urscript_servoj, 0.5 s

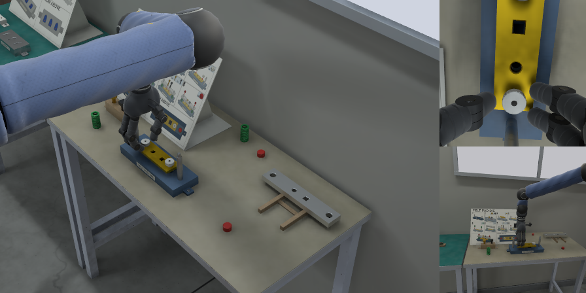R joints 91 34 -114 90 -66 0 -10, 810 -222 71, 0 0 -100, -91 41 0, 34, tips 0 -29 177, 15 27 178, -15 28 178. Torso joints 806. Base. Camera -422 -1036 1221, 71 33 -63, 42 -91 0
servoj([1.5884, 0.5910, -1.9947, 1.5765, -1.1602, 0.0047, -0.1674])
rq_move(197)
set_thumb([0.000, -0.029, 0.177])
set_index([0.015, 0.027, 0.178])
set_middle([-0.015, 0.028, 0.178])
set_torso([0.806])
set_base([0.000, 0.000, 0.0000])

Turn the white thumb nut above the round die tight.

servoj([1.5895, 0.6228, -1.9911, 1.6433, -1.1647, -0.0226, -0.1374])
rq_move(214)
set_thumb([0.000, -0.028, 0.177])
set_middle([-0.015, 0.027, 0.178])
set_base([0.000, 0.000, -0.0001])
